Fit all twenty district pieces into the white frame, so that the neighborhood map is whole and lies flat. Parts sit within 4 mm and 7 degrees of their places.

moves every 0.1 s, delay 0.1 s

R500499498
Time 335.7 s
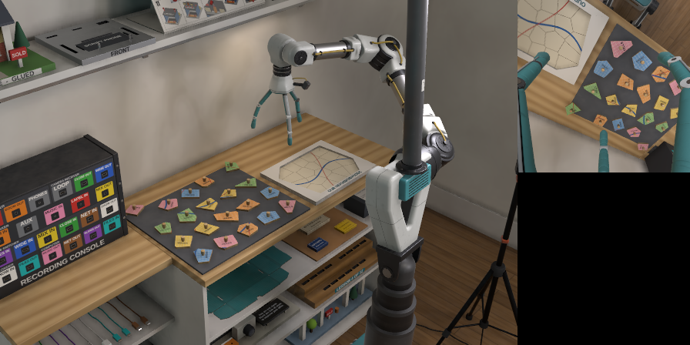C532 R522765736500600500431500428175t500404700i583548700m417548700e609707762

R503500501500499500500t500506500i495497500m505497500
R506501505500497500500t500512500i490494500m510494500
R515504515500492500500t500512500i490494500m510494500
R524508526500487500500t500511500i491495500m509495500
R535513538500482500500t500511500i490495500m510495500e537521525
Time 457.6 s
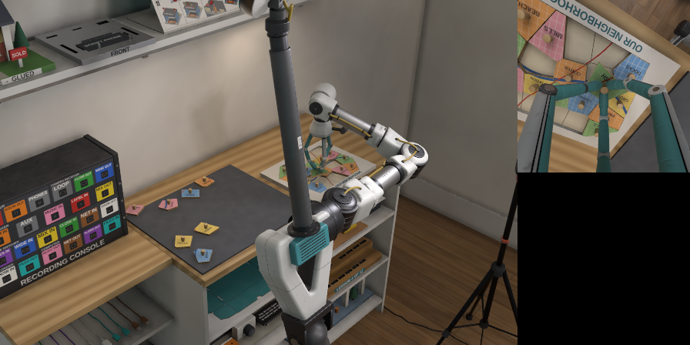C532 R561818760499600501432500427008t500491699i509506699m490506699e629780707

R519504492t500504499i493497498m508496497
hold
hold
hold
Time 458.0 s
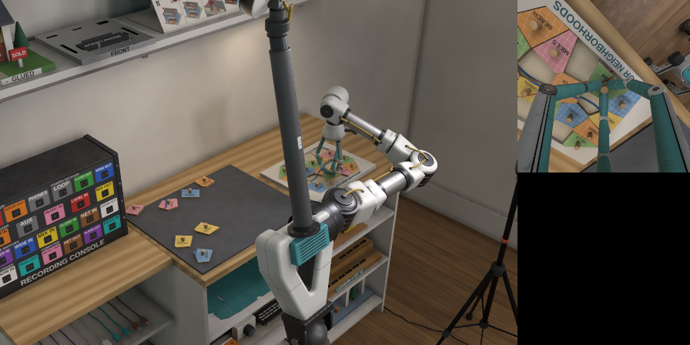C532 R570820757500600500449500414008t500490699i509506699m490506699e634783701

hold
R499504499501497500500
R499509498501495500500
R499513498
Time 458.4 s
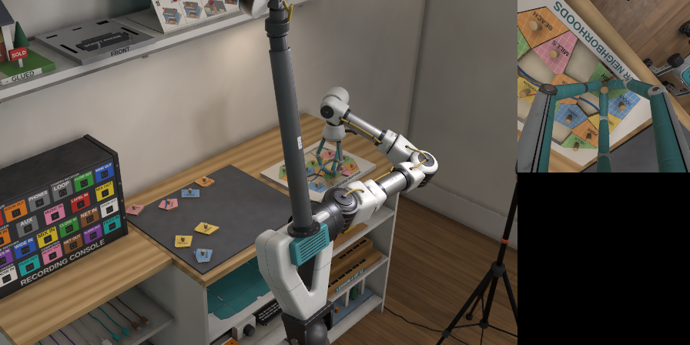C532 R570821757500600500450500413008t500490699i509506699m490506699e634783701

R499514498
R499513498500499501500
R500511498
R500507497
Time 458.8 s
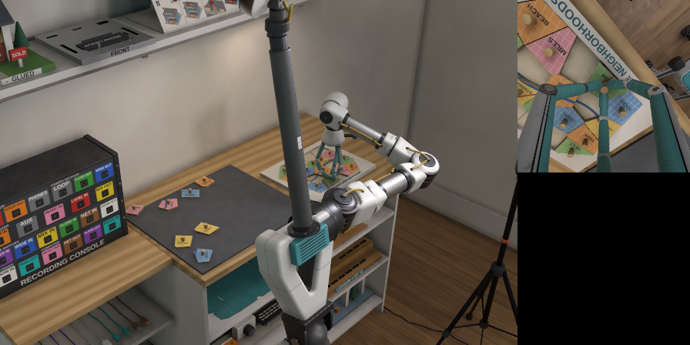C532 R570826757500600500453500412008t500490699i509506699m490506699e636783700

R500505495
hold
hold
hold
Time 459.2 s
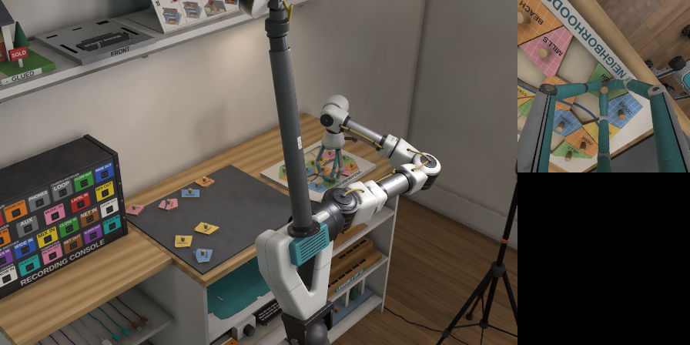C532 R570828756499600500453500412008t500490699i509506699m490506699e637784699

hold
Rt500502499i497498498m504498498
R500500498t500501500i500500501m500500501
Rt500499500i501501500m499500500
R500499498t500498500i501501500m499501500
R499496498t500498500i502501500m498501500
R499493498t500497500i503502500m498502500
R498486498t500491500i507504500m493504500
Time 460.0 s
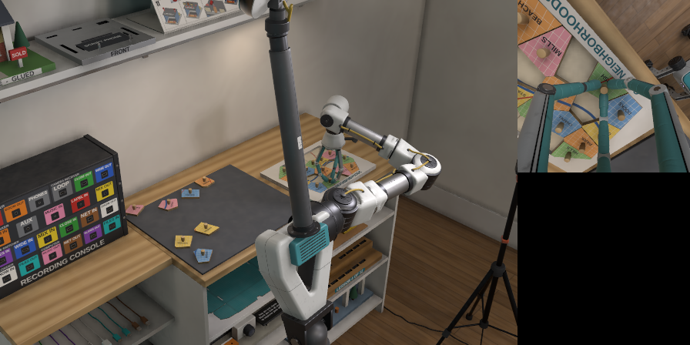C532 R570828756499600500453500412013t500488699i511507699m488507700e637784698

R495480496t500490500i508504500m492504500
R486476490m494503500
R474475482500501500500t500497500
R459479472
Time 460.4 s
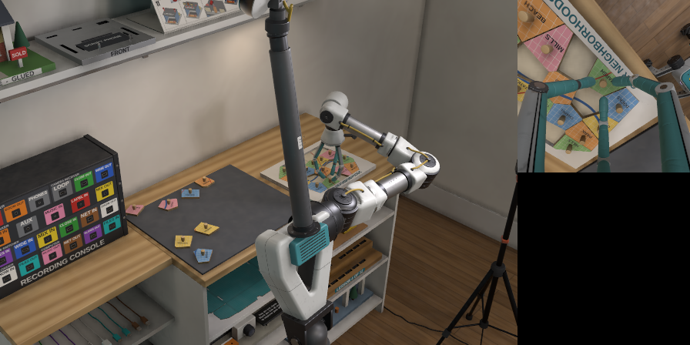C532 R568823755499600500453500412032t500478700i519511700m480511700e635783700

R446484463500502500500
R436488457500502500500
R431490454500503500500
R429493452
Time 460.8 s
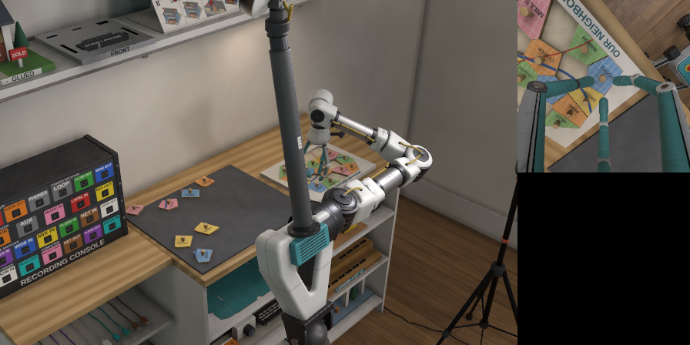C532 R553818745500600501451501413033t500477700i520512700m480512700e629780707

R428495451499503500500e457482534
R428497451
R428498451499503501500e446476532
R428500451e443477530
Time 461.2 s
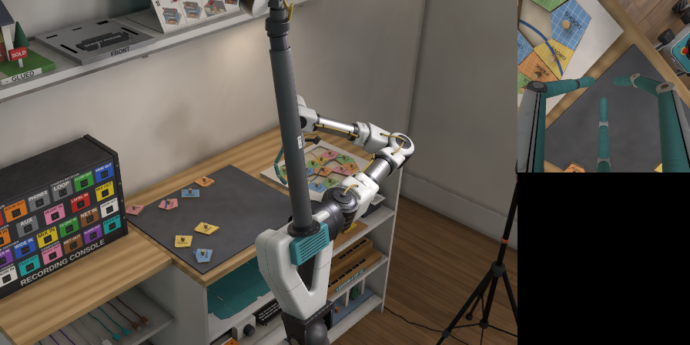C532 R530816730500600501449501414033t500477700i520512700m480512700e615774718

R428499451500503501500e437475527
R428499451500503501500e432476524
R428499451500503501500
R429500451499503501500
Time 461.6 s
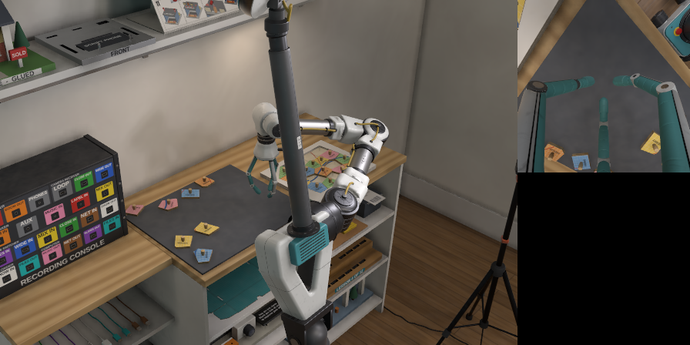C532 R507816715500600501446501416033t500477700i520512700m480512700e594766728

R429502451
R428502451499503501500e417484504
R429503451e418486499
R433504454500503501500e423488494
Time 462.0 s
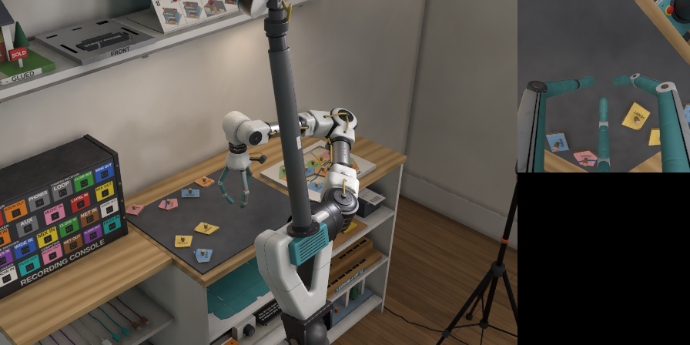C532 R484817700500600500444500417033t500477700i520512700m480512700e567759732

R441505460e433492491
R455505469
R469504478500501501500
R483502487
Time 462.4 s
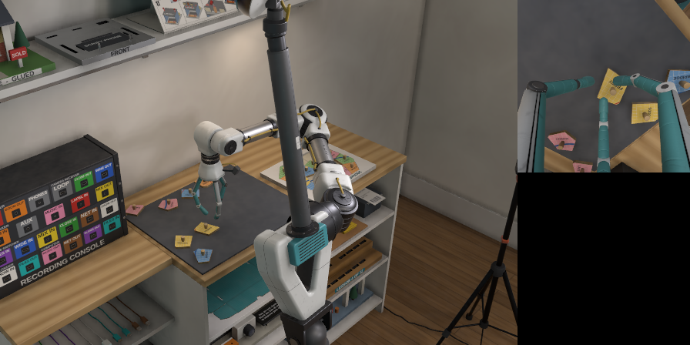C532 R464818687500600500442501419033t500477700i520512700m480512700e544755730

R492501493
hold
hold
hold
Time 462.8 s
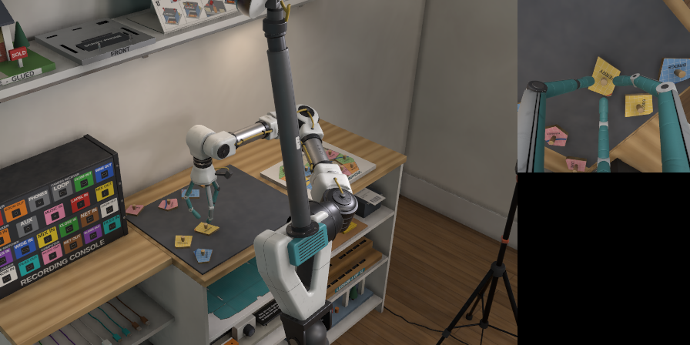C532 R460819684500600500441500419033t500477700i520512700m480512700e539755729

R500510499t500503500i497498500m503499500
R500521499t500508500i493496500m508496500
R500526499t500512500i489494500m511494500
R500523499t500502499i497498499m502498499
R500514499t500506498i492495497m508495497
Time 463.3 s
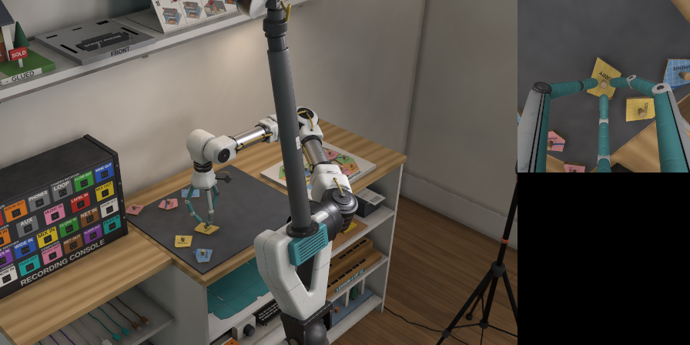C532 R460824684500600500441500419017t500485700i513508700m487508700e539758729

Rt500504500i497498500m503498500
Rt500504499i496497499m505497499
Rt500506498i491495497m508495497
Rm509495496
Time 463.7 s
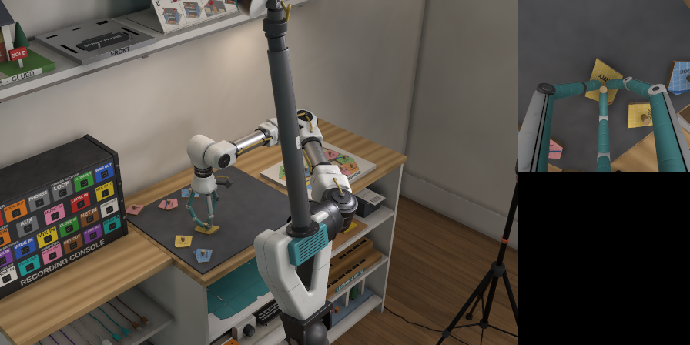C532 R460828684500600500441500419009t500488698i509505699m491505699e539760730

Rt500506498
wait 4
R500500499
hold
hold
R502495500
R505489502
R514481509
R525475516499501500500e533491504
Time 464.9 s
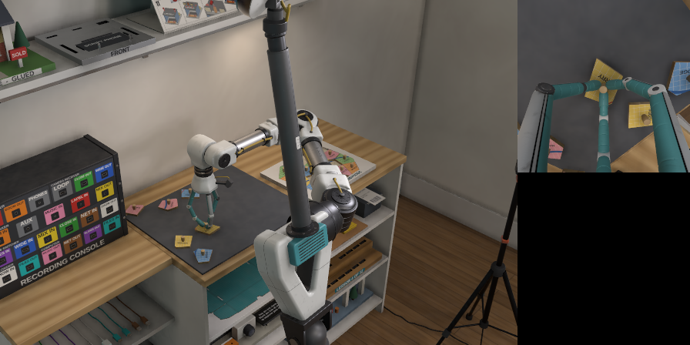C532 R460827685500600500441500419008t500489698i509505699m491505698e539760730

R540475526
R553479536
R562484542499501499500
R567488545498501499500e582513501
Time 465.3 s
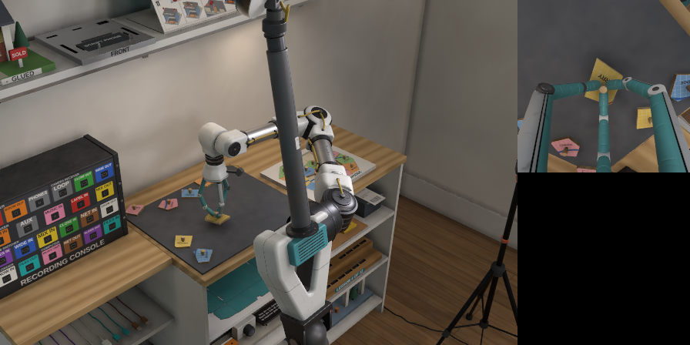C532 R470820692499600499441499419008t500489698i509505699m491505698e553758732

R569492547498502499500e582515495
R570494547e582518490
R570497547499502499500e578520485
R570498547
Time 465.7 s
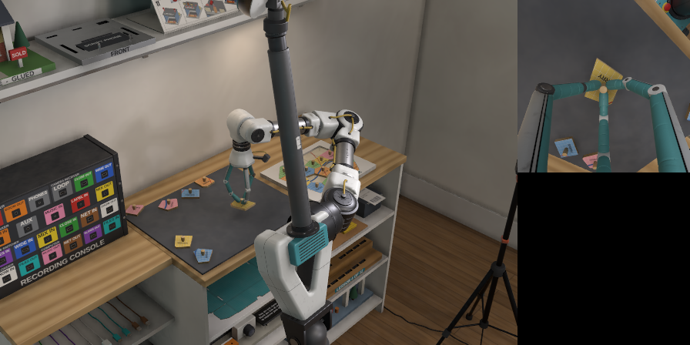C532 R492817707499600497439497420008t500489698i509505699m491505698e580762731

R570498547499501499500
R570499547499501499500
R570499548499501499500
R570499548499502499500
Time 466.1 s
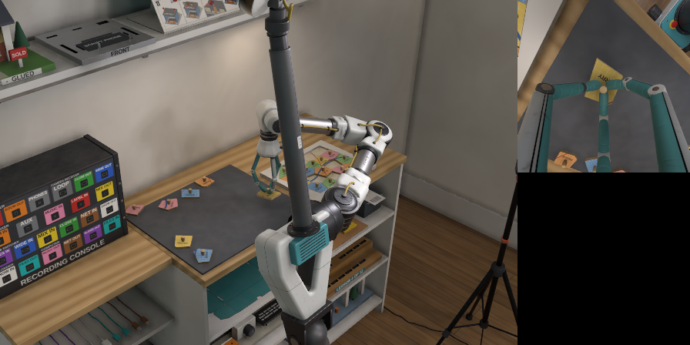C532 R514817723499600495438496421008t500489698i509505699m491505698e603769725

R570499547
R570500547499502499500
R570501547499501499500
R570501548499501499500e529514477
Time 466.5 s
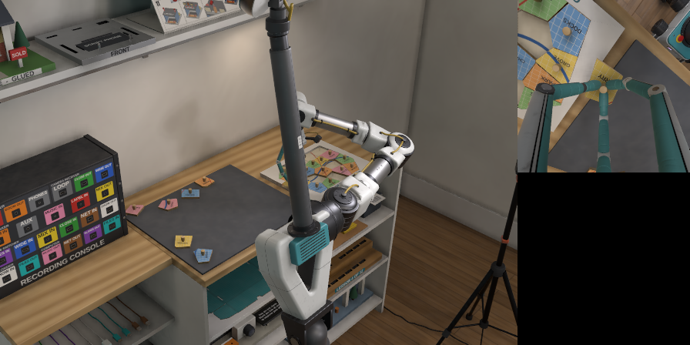C532 R537817739499600494437495422008t500489698i509505699m491505698e619775716

R570502547499501499500i491495496e524512480
R569502547499501499500e519510484
R565502543
R558503538500501499500
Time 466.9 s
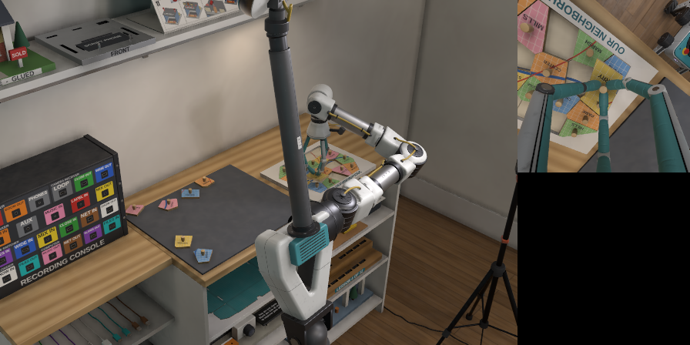C532 R559818754500600491436493423008t500489698i509505698m491505698e627779709

R545504529500501498500
R531504520
R517502511
hold
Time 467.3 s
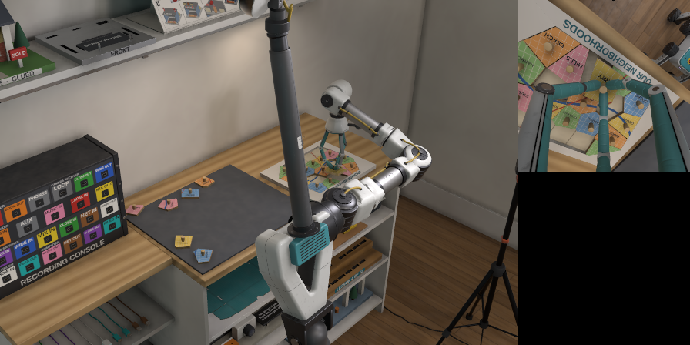C532 R575820765500600490435493424008t500489698i509505698m491505698e630780706

hold
hold
R500499498
hold
hold
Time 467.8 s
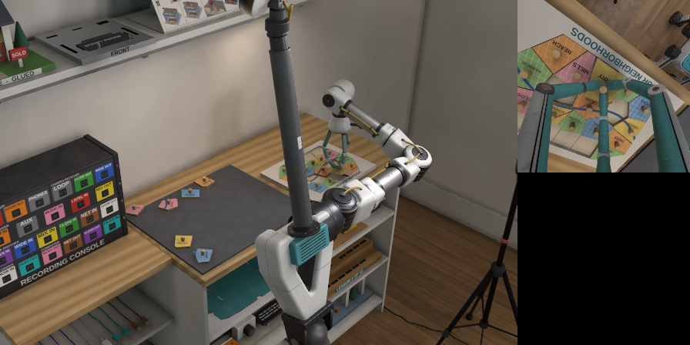C532 R577820767501600491435494424008t500489698i509505698m491505698e630780706

R500504498500499500500
R500509498500498500500
R500513498
R500513498
